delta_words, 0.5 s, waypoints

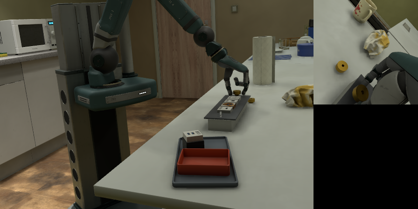R 279 260 1145, 0 100 0, 96 0 -27, 18, tips 11 23 125, 17 69 126, 6 44 71. Base. Camera 318, -2 24 97, 100 8 0

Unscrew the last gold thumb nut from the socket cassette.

R right 0 tipaway 0 close 18t501513497i500486498m500500499 B500500500
